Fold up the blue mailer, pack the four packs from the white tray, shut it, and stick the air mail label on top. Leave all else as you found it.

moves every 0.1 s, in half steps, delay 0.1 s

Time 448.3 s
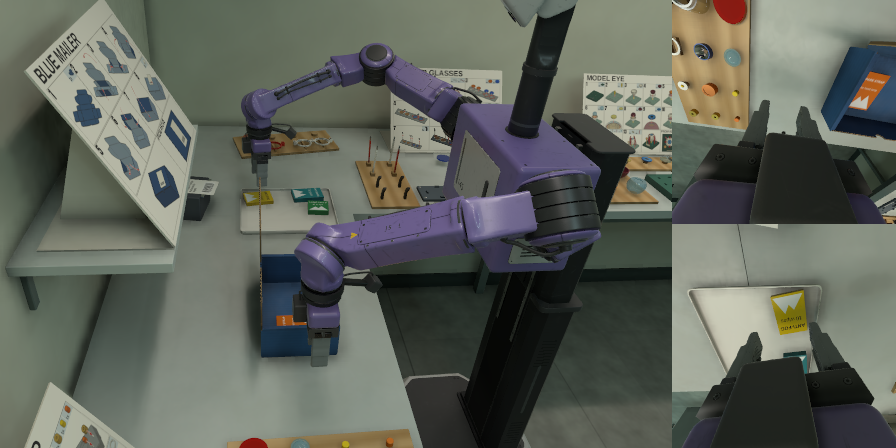C533 R461690596500600500471500596069e538609618 L507677419500600500487500599041e580586401

R498516503
hold
hold
hold
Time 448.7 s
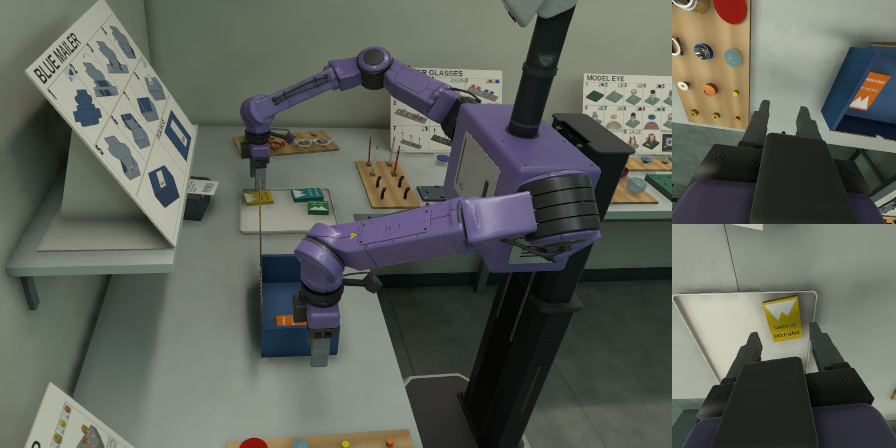C533 R460694597500600500470500596069e537610617 L507677419500600500487500599041e580586401

R502534501
R504564501500500497497e489530494
R504576501e488538493
R500562500
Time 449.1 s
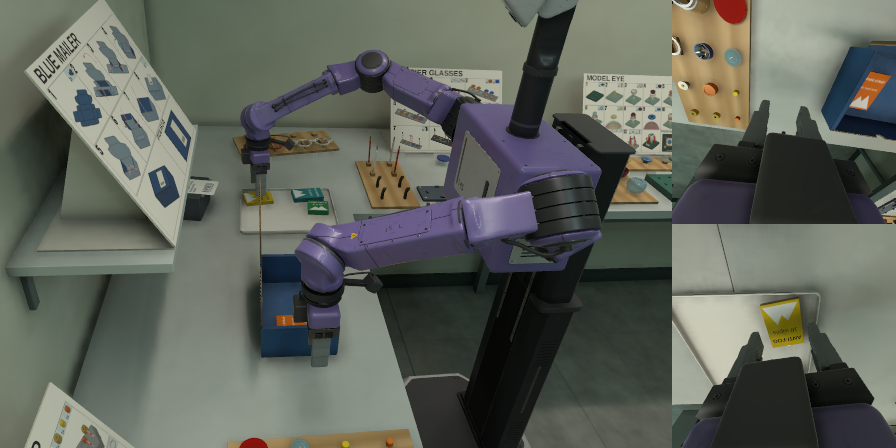C533 R461700597501600500470500596066e536612617 L507677419500600500487500599041e580586401

R499540502
R500522500
hold
hold
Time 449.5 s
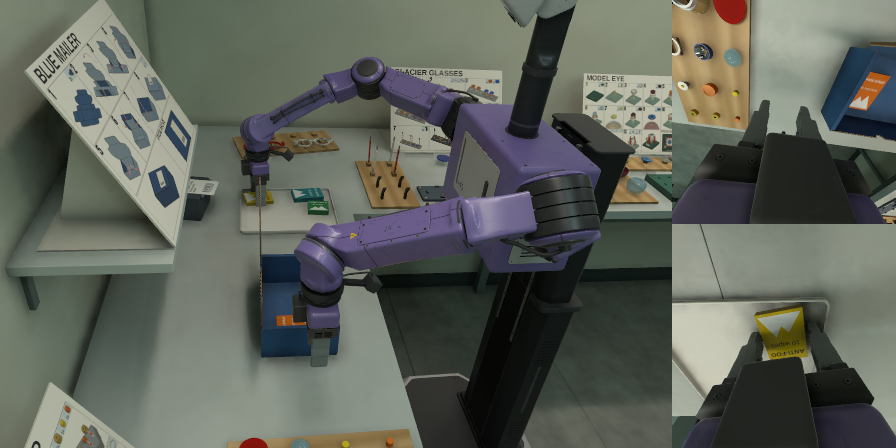C533 R461707597501600500470500596066e534617616 L507677419500600500487500599041e580586401

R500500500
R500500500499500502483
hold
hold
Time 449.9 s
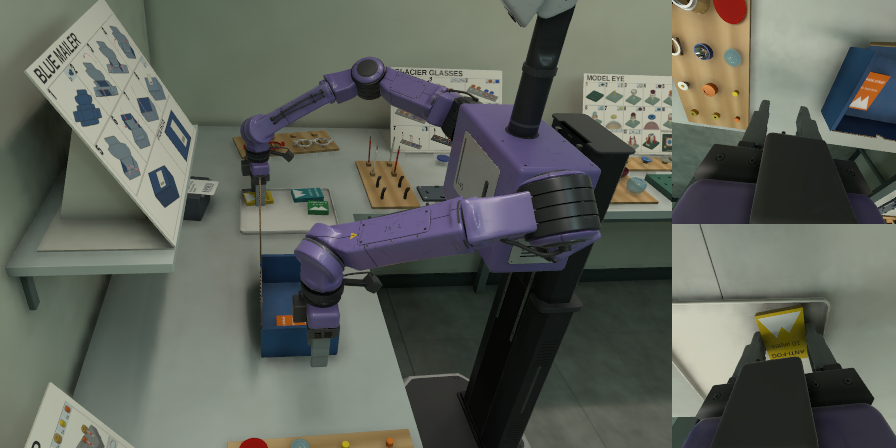C533 R461708597501600500470500596056e534617616 L507677419500600500487500599041e580586401

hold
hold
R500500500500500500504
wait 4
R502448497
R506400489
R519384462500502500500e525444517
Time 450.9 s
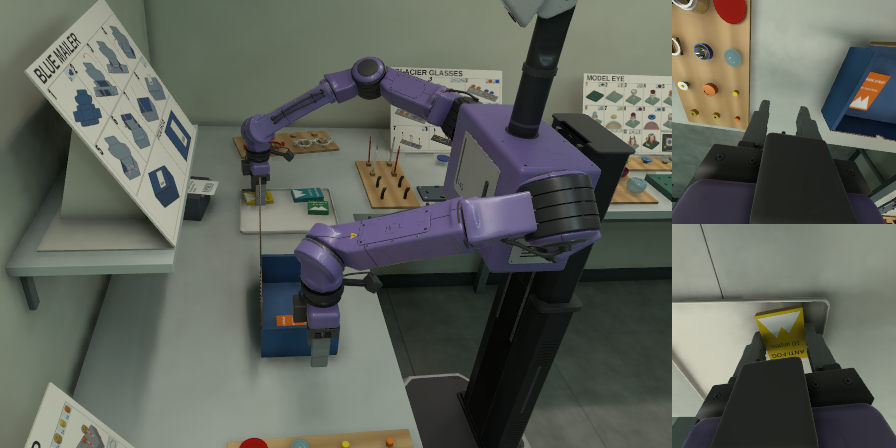C533 R461706597500600500470500595056e535616616 L506677419500600500487500599041e580586401

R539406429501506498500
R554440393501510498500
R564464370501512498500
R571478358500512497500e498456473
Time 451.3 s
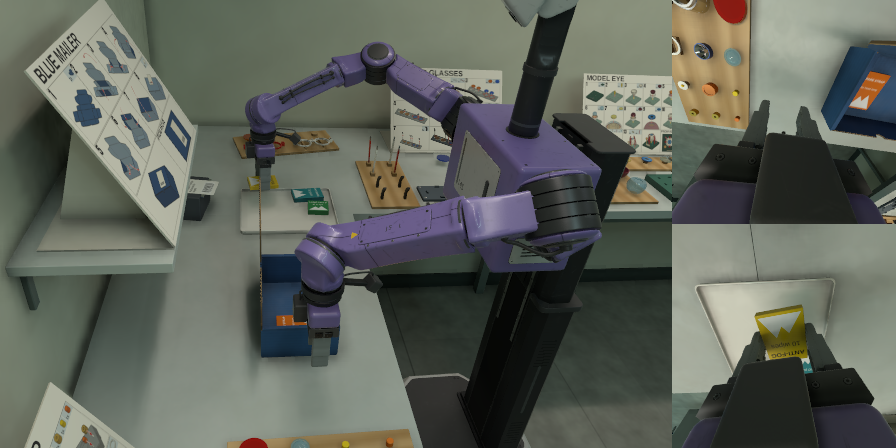C533 R466689587499600500473500596057e539606618 L507677419500600500487500599041e580586401

R575480356498512499500e492460464
R576480354498512499500e489460456
R575480356498512499500e484458442
R570484352498512499500e479460429
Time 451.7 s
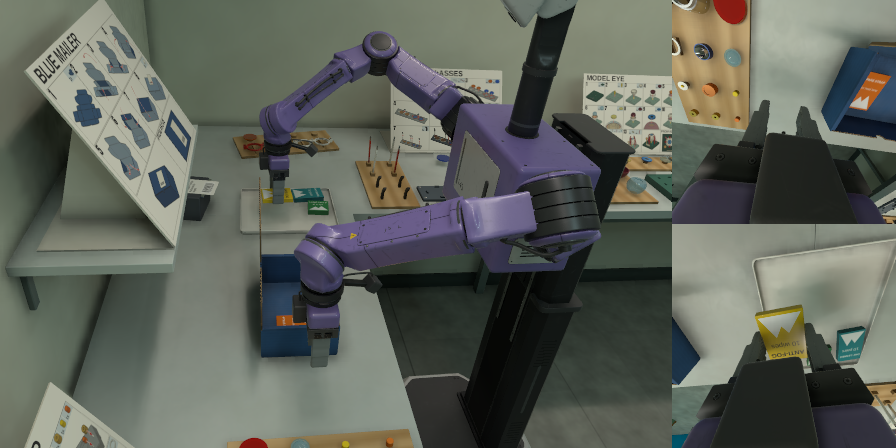C533 R478685562500600500480500598056e538598612 L507677419501600500487500599041e580586401

R563486352498510499500e477464415
R554490347500508500500e473474401
R543494346500506500500e473484391
R533498342e471496380
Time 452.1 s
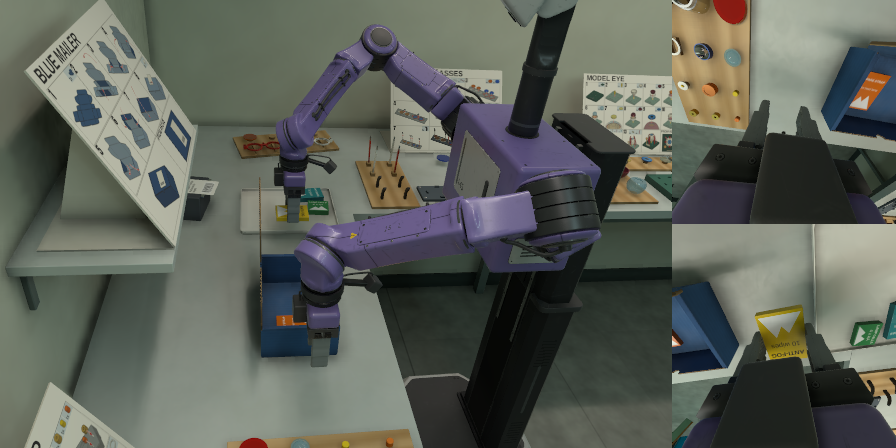C533 R489682537500600501487499599056e534592598 L507677419500600500487500599041e580586401

R525502340e475508372
R519506338e481518370
R514512344e487530372
R510534366497500500500
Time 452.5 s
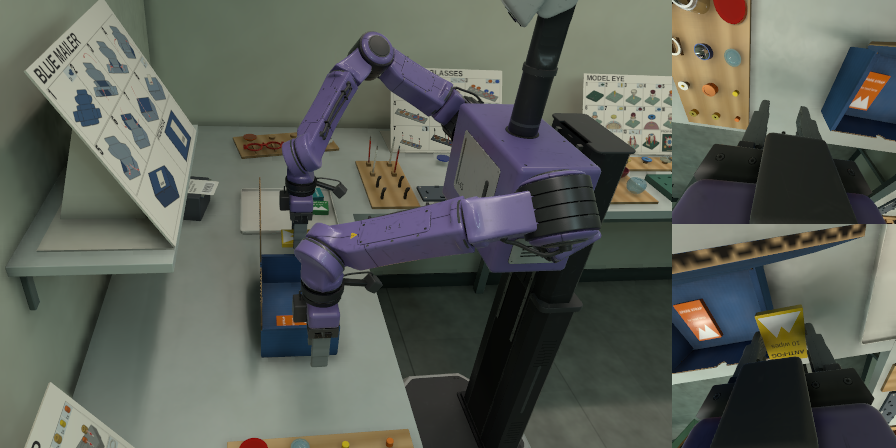C533 R494682509500600501488499599056e529592576 L507677419500600500487500599041e580586401

R505562395
R496600436
R490622470e484580452
R489608491e485570473
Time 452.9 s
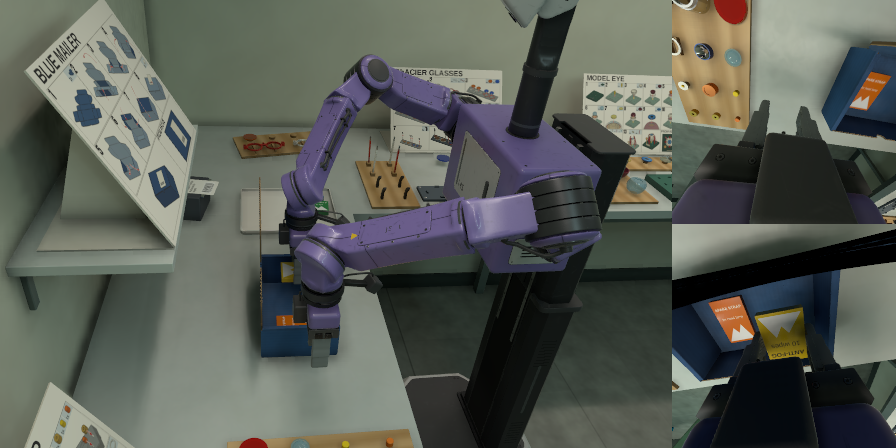C533 R495692489501600501488499599056e528601557 L507677419500600500487500599041e580586401

R493578500499500502513
R497540500
hold
hold
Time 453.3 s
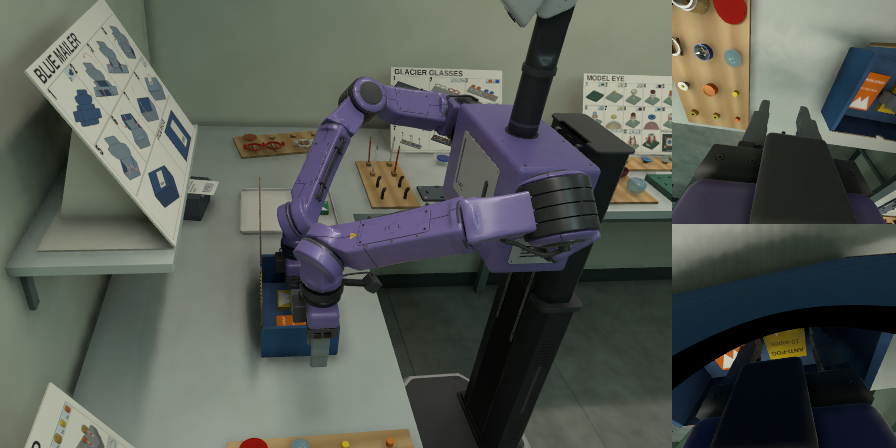C533 R494707488501600501488500599069e526611553 L506677419500600500487500599041e580586401

hold
hold
hold
hold
R503448502
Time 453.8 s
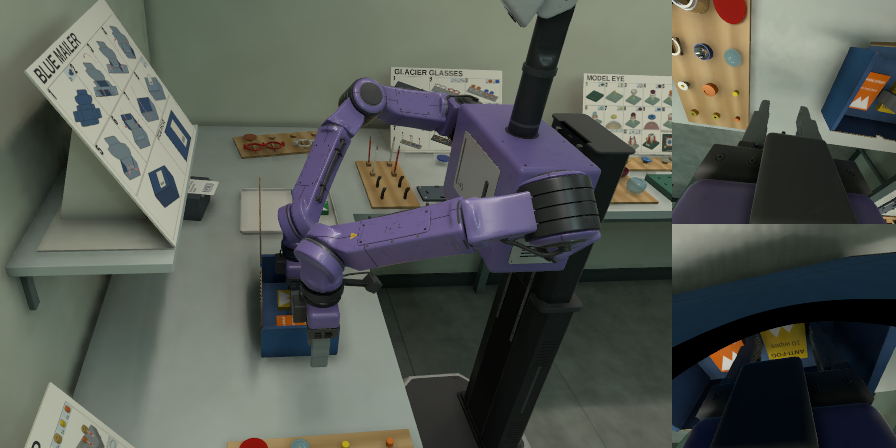C533 R494708488500600500488500599069e526611553 L507677419500600500487500599041e580586401

R505398504e511438526
R506366512e515420537
R508372526e516426548
R501404561e513436568
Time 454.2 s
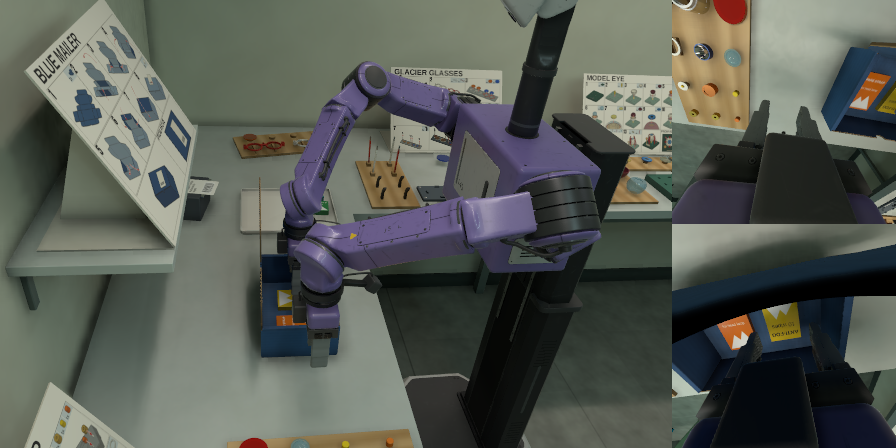C533 R495692489500600500488500599069e527603557 L507677419500600500487500599041e580586401

R494438596e509450590
R488468627e508462612
R488486644e510474621
R489496653e518482625
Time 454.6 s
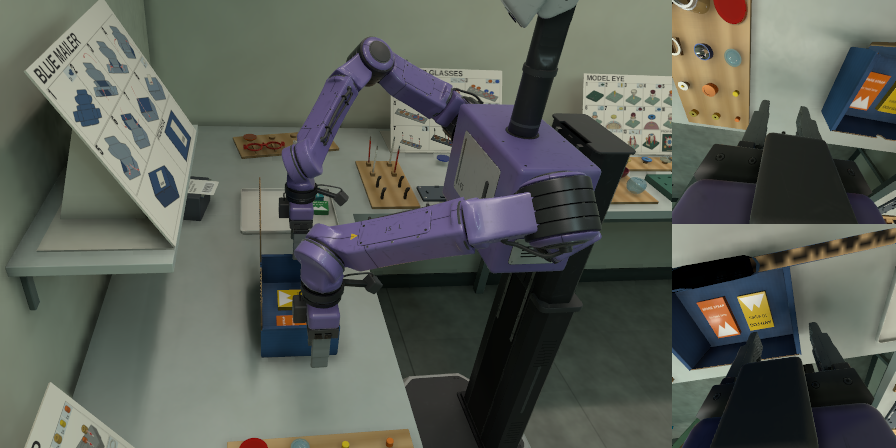C533 R494681505500600500488500599069e529593571 L507677419500600500487500599041e580586401

R493498654501500498497e525490625
R499502653501502498500e533496624
R507506652e543500621
R518512650501504498500e551506620
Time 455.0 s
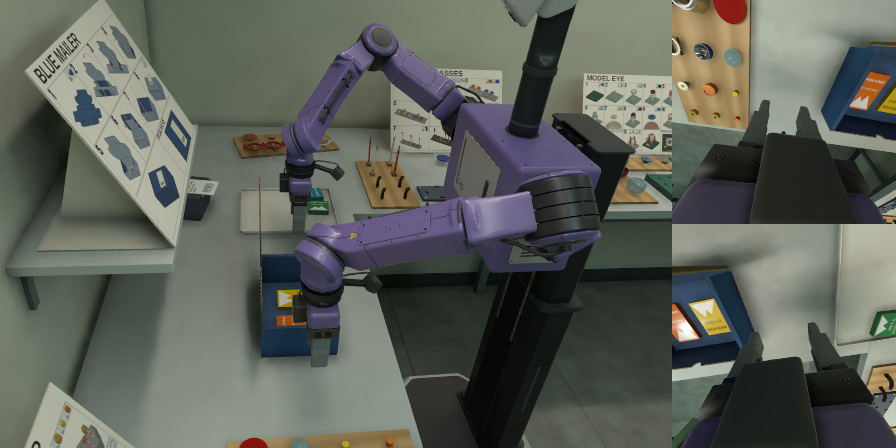C533 R492681532500600500489500599066e533590593 L507677419500600500487500599041e580586401

R528516650501504498500e561512620
R535518651501506498500e570522619
R539520649503506500500e581532618
R542520648503506500500e591546615
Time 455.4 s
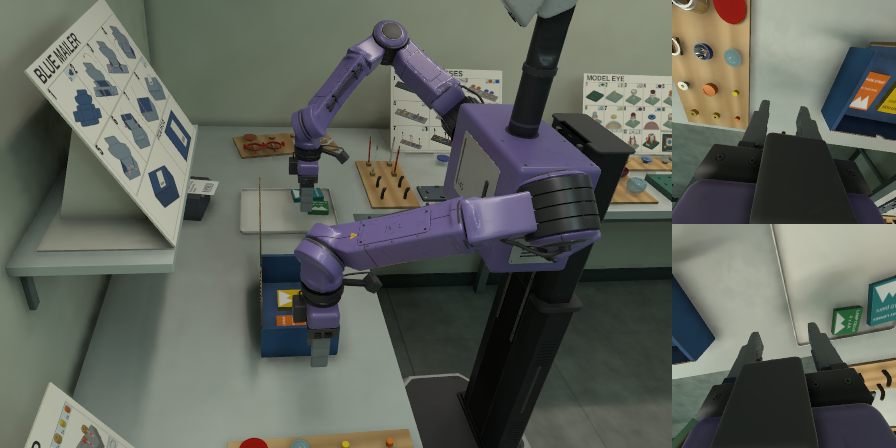C533 R497683558500600499492501600066e543592615 L507677419500600500487500599041e580586401

R540522644503506500500e595558606
R538526628e592570593
R532532603501504498500
R520540566
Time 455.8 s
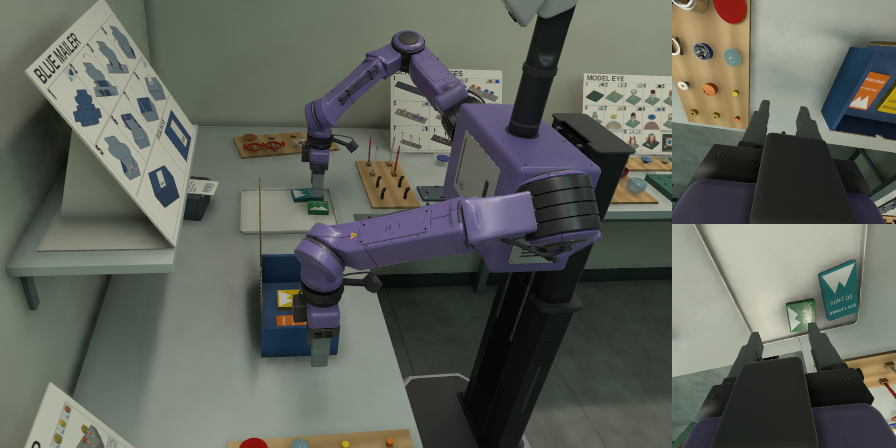C533 R504687582500600499495501600066e560602634 L507677419500600500487500599041e580586401

R510544533
R503532512
hold
R502504501
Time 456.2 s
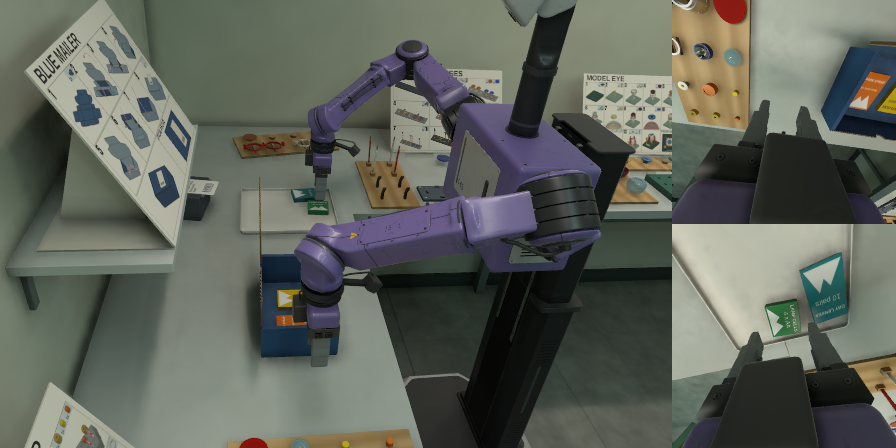C533 R505693588500600500496500600066e565609640 L507677419500600500487500599041e580586401

hold
hold
R497534500
R494566501500500500497
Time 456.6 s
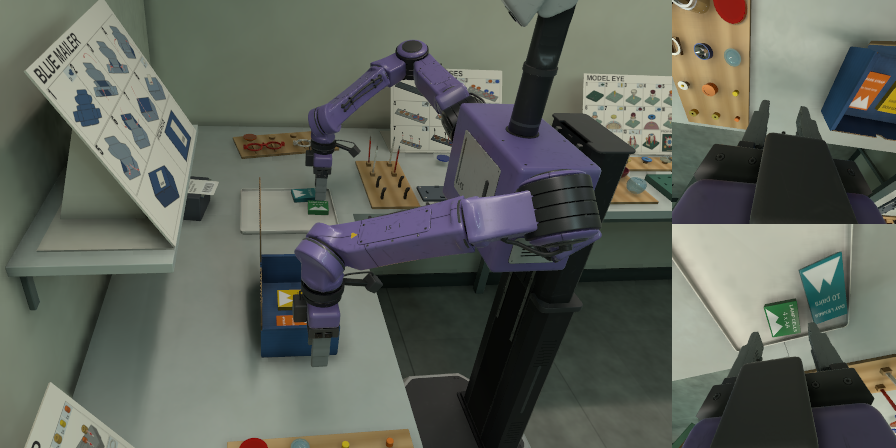C533 R506694588500600500496500600066e565609640 L507677419500600500487500599041e580586401

R494576501
R497562500e476510489
R500540500e486512495
R500522500e496512502
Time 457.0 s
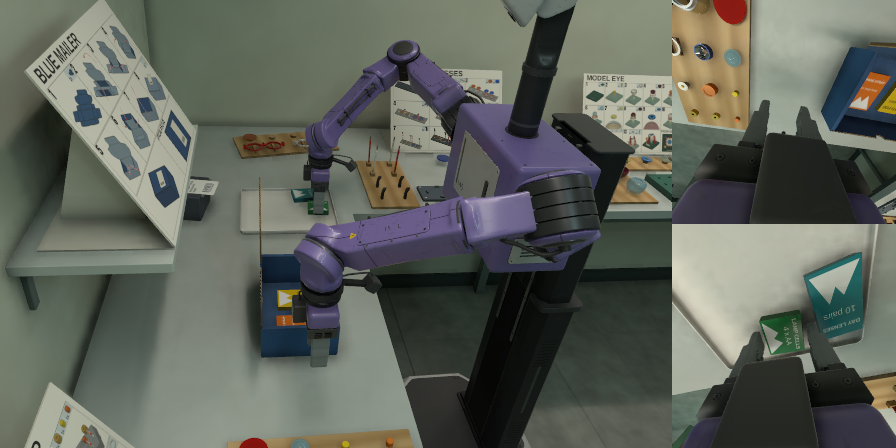C533 R505706589501600500496500600063e560609637 L506677419500600500487500599041e580586401

R500510500e499506502
Re498500499
hold
hold
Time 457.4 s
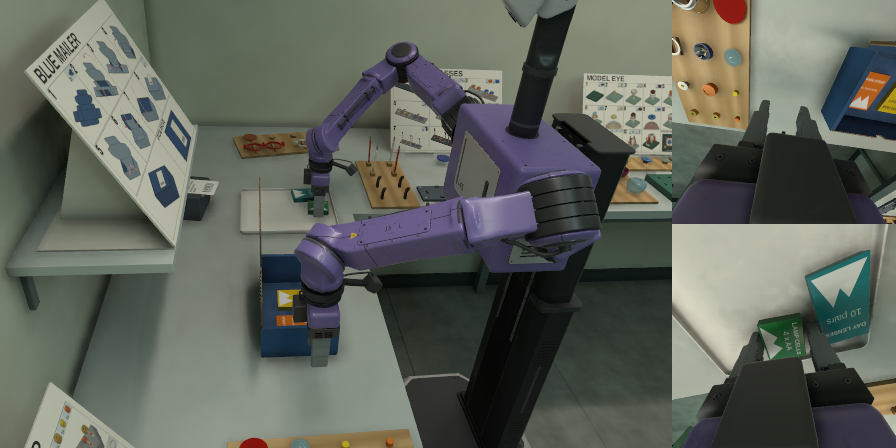C533 R505708589500600500496500600063e559611637 L507677419500600500487500599041e580586401

hold
R500498500500500500482
hold
hold
R500500500
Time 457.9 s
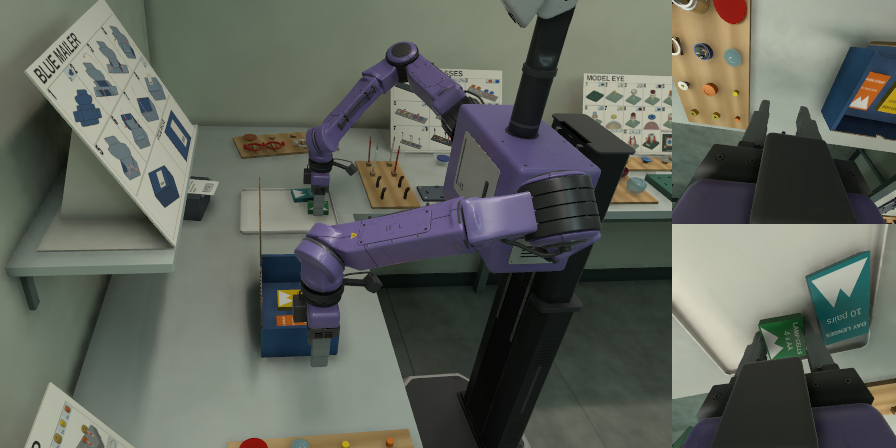C533 R505708589500600500496500600053e559610637 L507677419500600500487500599041e580586401

hold
hold
R500446497
R497398488e533480513
R489382456500498500500e506460492
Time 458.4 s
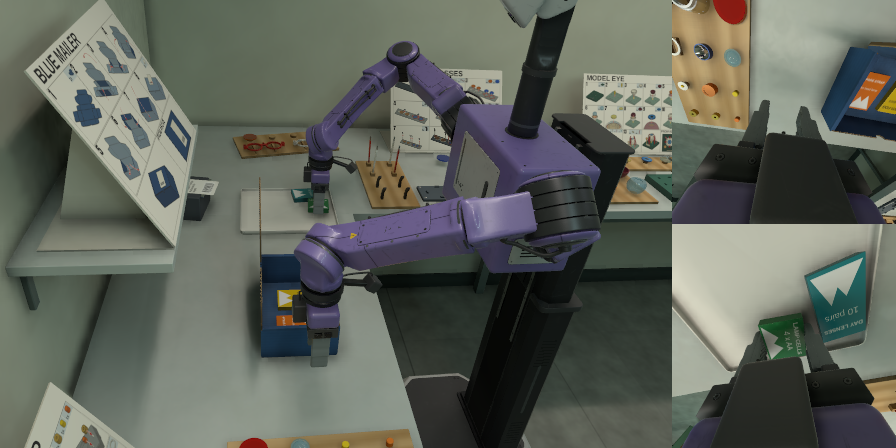C533 R505703588500600500496500600053e560610637 L506677419501600500487500599041e580586401

R483404421500496500500e463436456
R472436382501494498500e423420420
R462458355500494500500e406428395
R461472341500494500500e403444380
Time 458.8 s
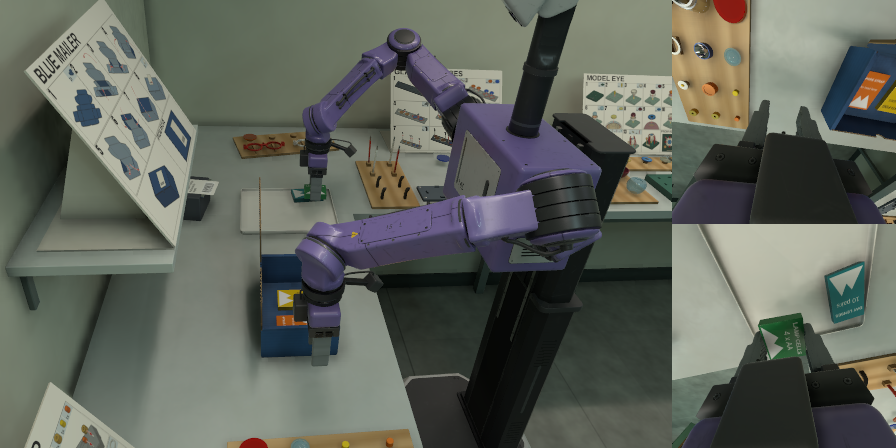C533 R501687574500600501494499600053e556600631 L507677419500600500487500599041e580586401

R463476338499494502500e412460375
R470478336497494500500e423472373
R475480335496494502500e433484373
R484486334e445492372
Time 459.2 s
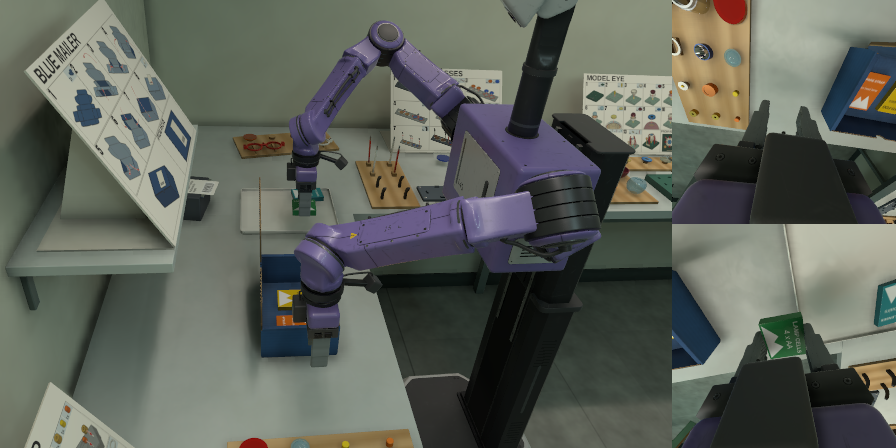C533 R495683546501600501490499600053e540592609 L507677419500600500487500599041e580586401

R494492334e454500369
R504496334497498500500e464506366
R511498332e472514365
R515500333e484520364
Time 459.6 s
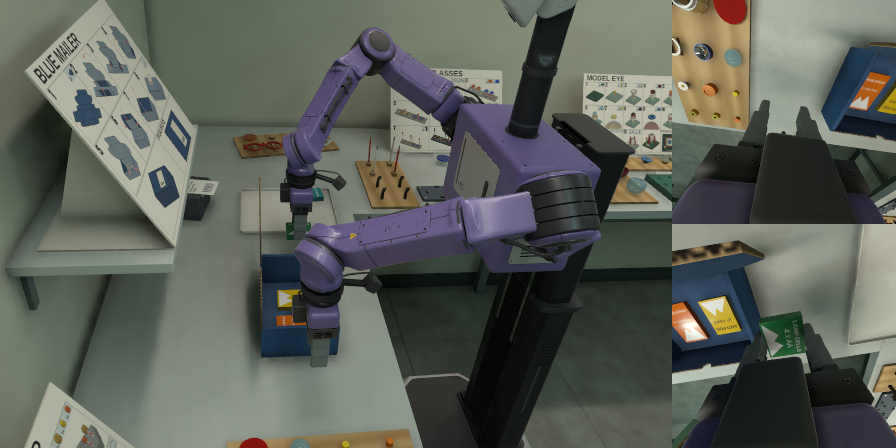C533 R494682517501600501489499599053e531591586 L506677419500600500487500599041e580586401

R515502333e492530363
R517502334e502538360
R515506335e510548362
R515518350e516562368
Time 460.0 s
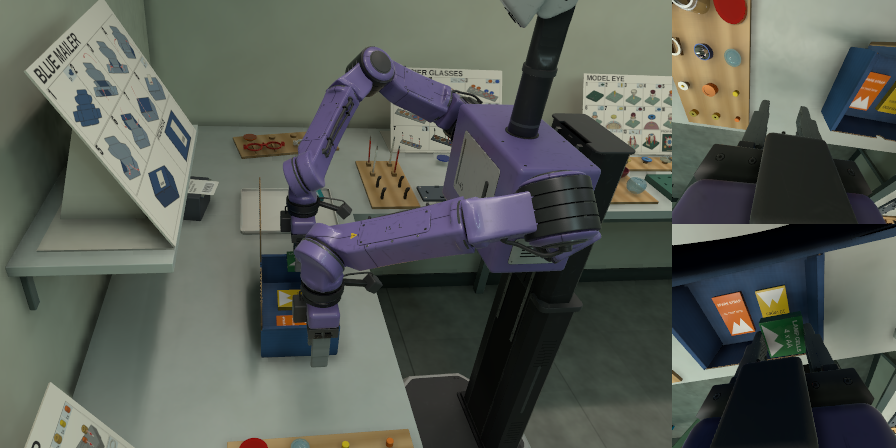C533 R496683488501600501488499599053e529596562 L507677419500600500487500599041e580586401

R507540372
R499578413
R491608453
R489604484
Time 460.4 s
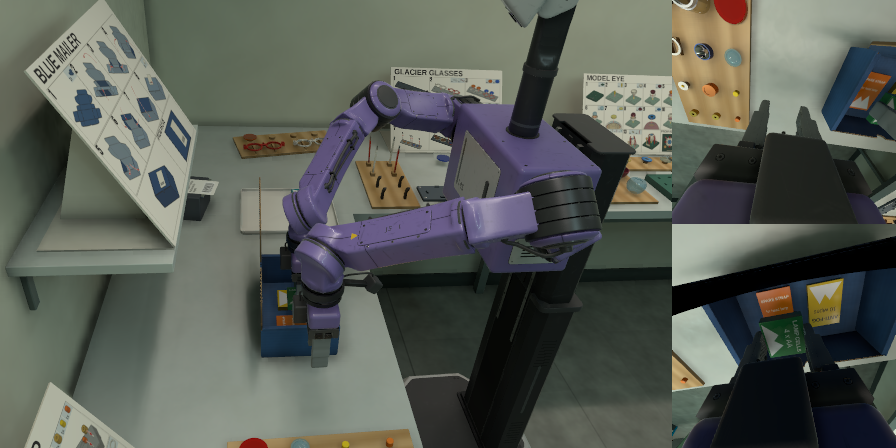C533 R498692468501600501489499599053e532608540 L507677419500600500487500599041e580586401

R492578497499500502512
R494540501
R499516502
R499504502
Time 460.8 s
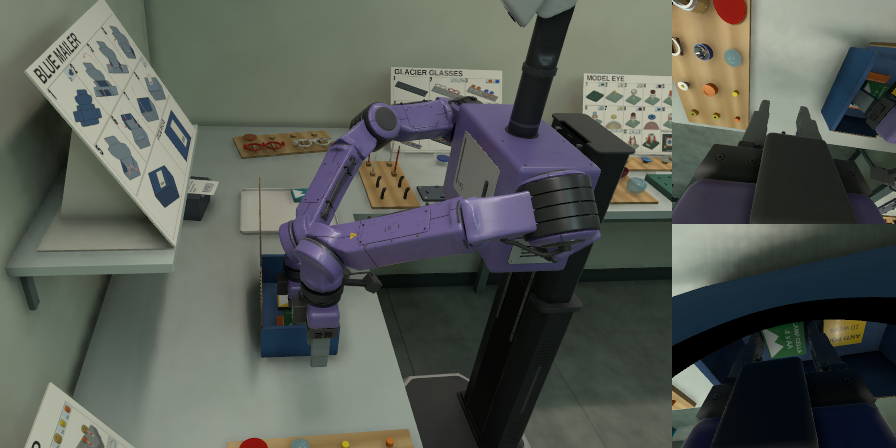C533 R497704467501600500488500599065e533619535 L506677419500600500487500599041e580586401

hold
hold
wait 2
R504446501e496468515
R506394505e498434526
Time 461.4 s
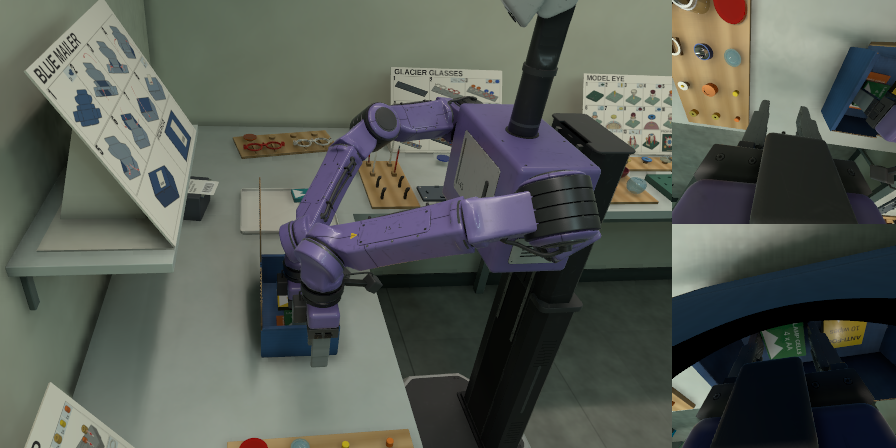C533 R496705467500600500488500599065e533619536 L507677419500600500487500599041e580586401

R506370522e494412544
R503384548e492412560
R497422586e486420587
R489456620e483430611
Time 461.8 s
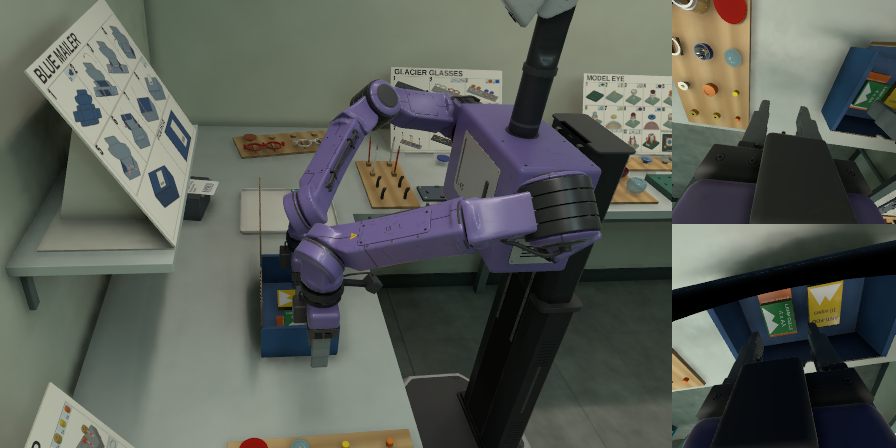C533 R497686470500600500488500599065e532606542 L507677419500600500487500599041e580586401

R485482645e485442625
R485492657e490454634
R485496660e498464637
R487498661e506474636
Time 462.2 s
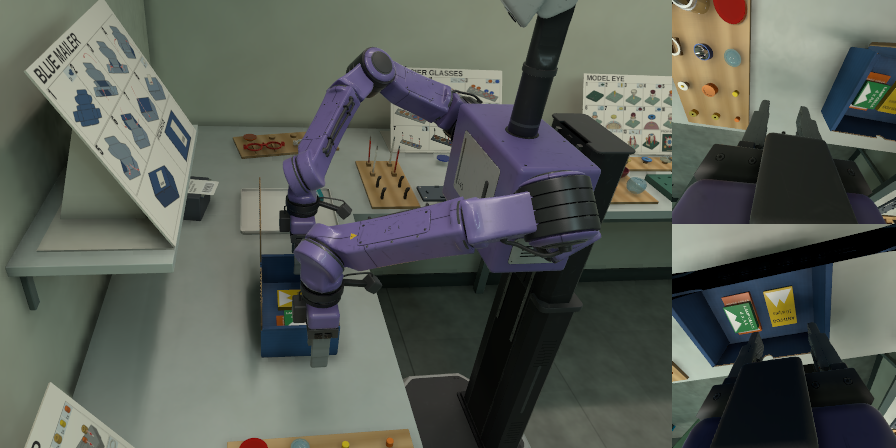C533 R495681492500600500488500599065e529595563 L506677419501600500487500599041e580586401

R485498660e514482632
R487500661e523490631
R490502661e531496630
R495504660501498498500e541504627
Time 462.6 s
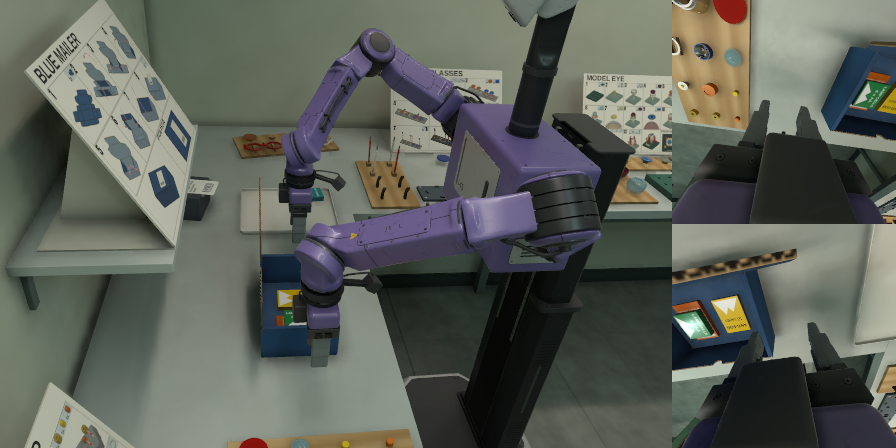C533 R492680520500600499488501599065e531591587 L507677419500600500487500599041e580586401

R501508660503496500500e548512625
R505512660503494500500e556522624
R511516660503494500500e564530620
R513518661501492498500e572538616
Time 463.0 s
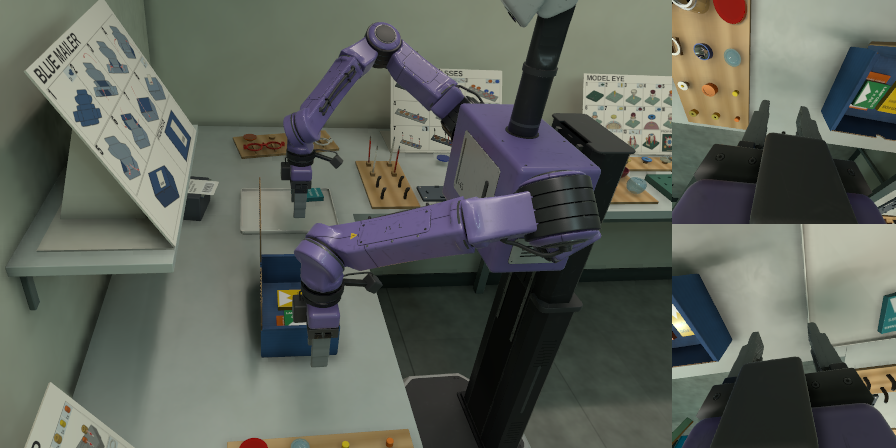C533 R492681548499600500486500599065e539593609 L507677419500600500487500599041e580586401

R515518661501492498500e580546609
R515518661501492498500e584554600
R515518661501492498500e589570594
R515520655503492500500
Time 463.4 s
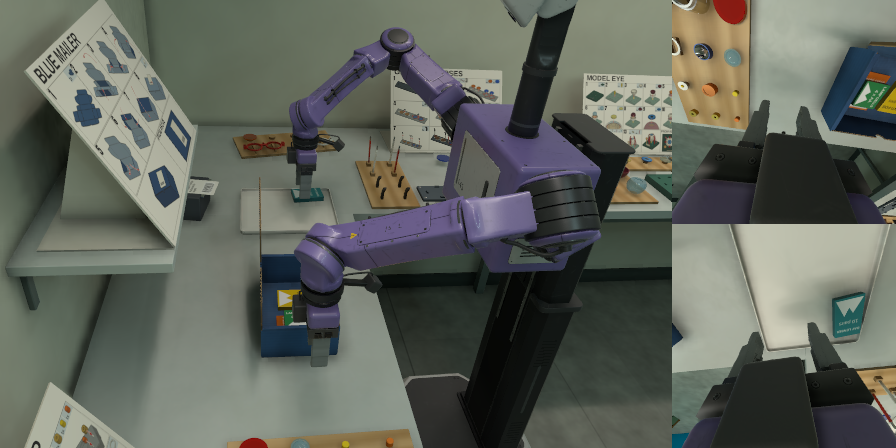C533 R494684576500600499482501598065e553600629 L507677419500600500487500599041e580586401

R513524641503494500500
R513530618503494500500
R509538577
R504542541
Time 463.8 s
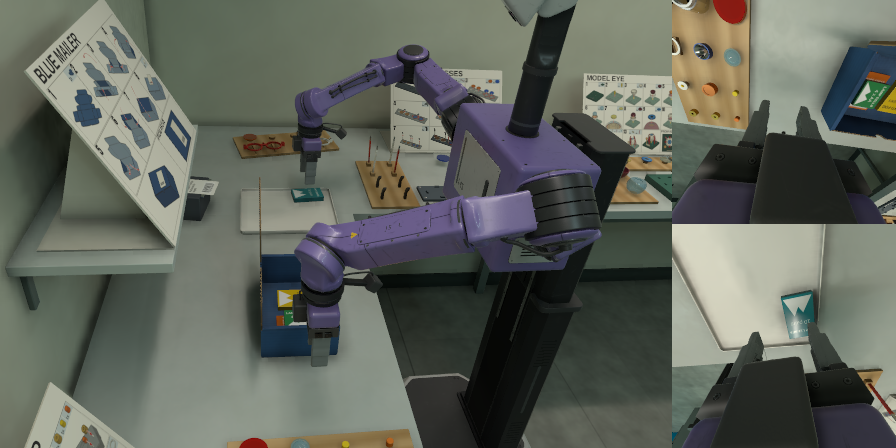C533 R496688601499600499477501597065e567614642 L507677419500600500487500599041e580586401

R502532517
hold
hold
hold
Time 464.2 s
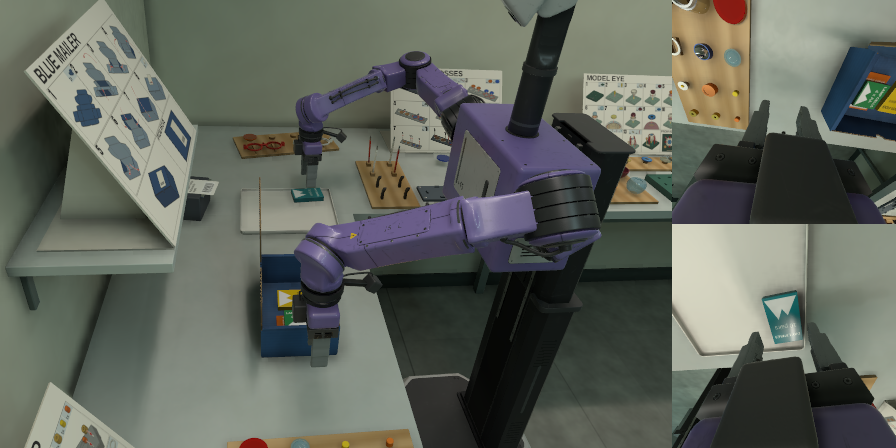C533 R497694606500600500476500597065e569617643 L506677419500600500487500599041e580586401

R500532503
R500560503501500498460
R500566503501500498460
R499546502500500500463
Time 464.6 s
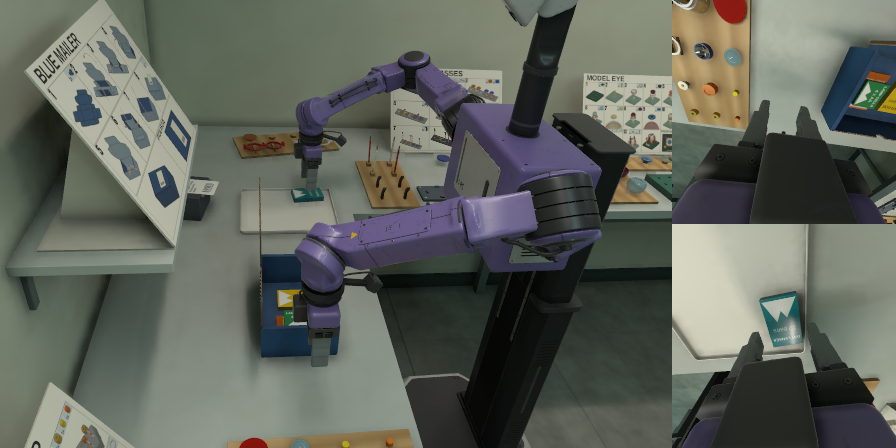C533 R497698606500600500477500597056e568617642 L507677419500600500487500599041e580586401

R500526500
R502514501
R502510501
R501510498
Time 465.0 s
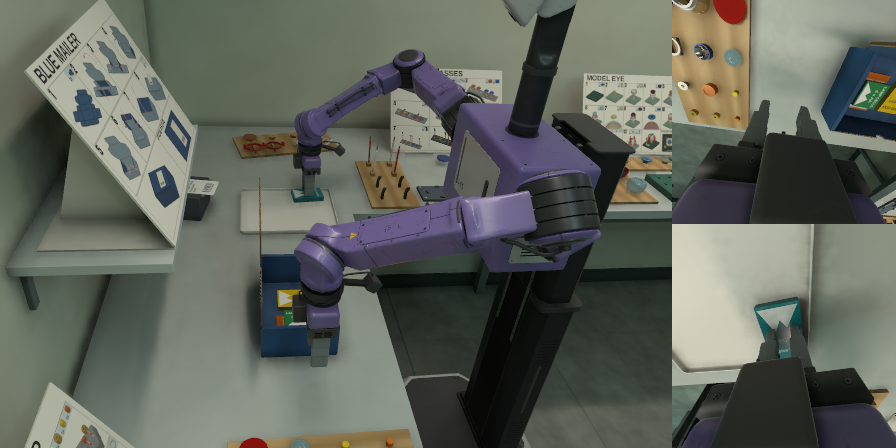C533 R497704606500600500477500597019e565616641 L507677419500600500487500599041e580586401

R502512491e492504497
R502512484
R503512477
R502512474
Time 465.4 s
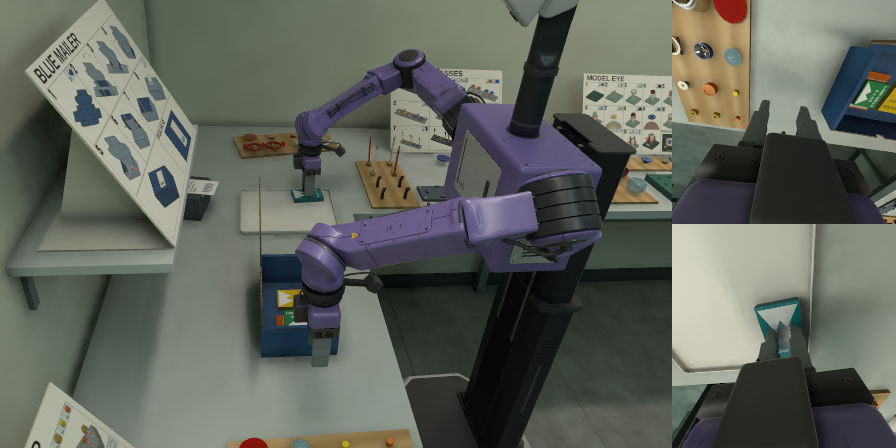C533 R497704605500600500477500597019e565616641 L507677419500600500487500599041e580586401

R502508481
R502502491
R501486498
R500466500500500500540
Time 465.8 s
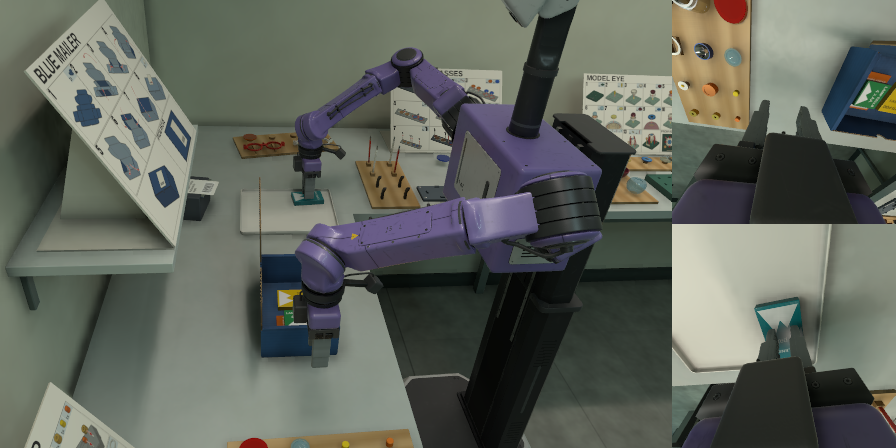C533 R497704602500600500477500597019e563615640 L507677419500600500487500599041e580586401

R500444500500500500540
R503436500500500500540
R503452500500500500510
hold
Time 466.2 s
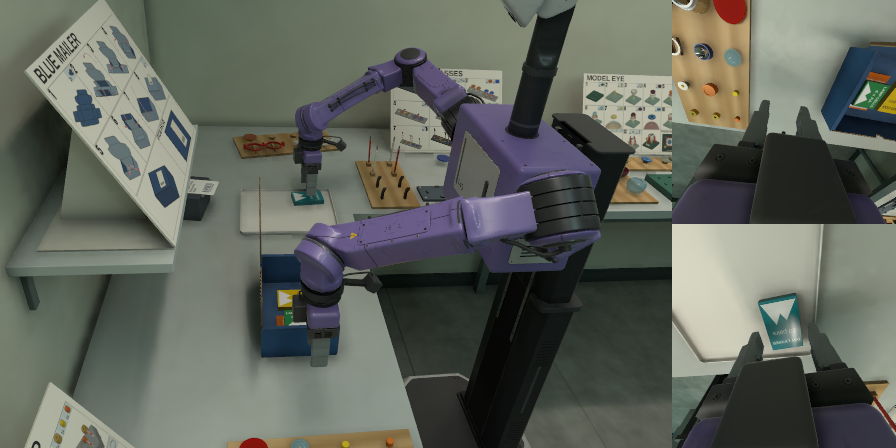C533 R497697602500600500477500597065e566615641 L507677419500600500487500599041e580586401

hold
hold
hold
hold
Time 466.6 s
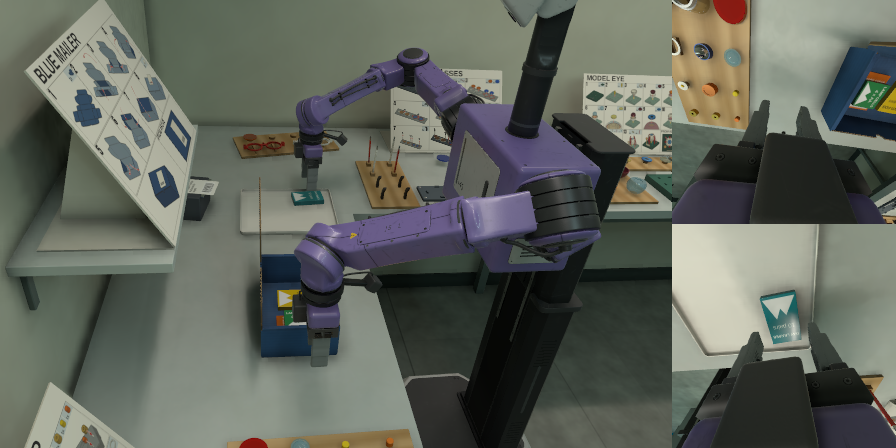C533 R497694602500600500477500597066e567615642 L507677419500600500487500599041e580586401

hold
R498534499
R498564496500498500500
R498574496e470500487
R498562496e477502490
